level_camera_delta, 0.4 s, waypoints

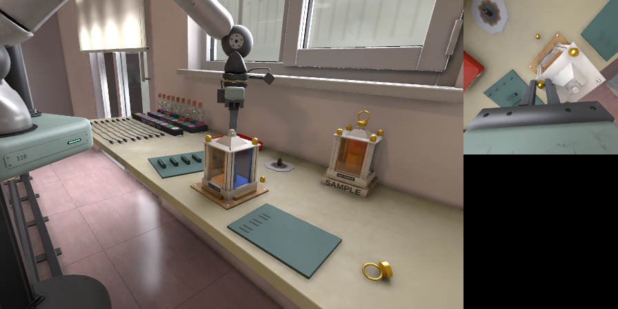R 11 166 663, 0 100 0, -1 0 -100, 19. Base. Camera 1052, 2 33 94, 100 -5 0

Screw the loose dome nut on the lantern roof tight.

R500499501500398500500 B500500500
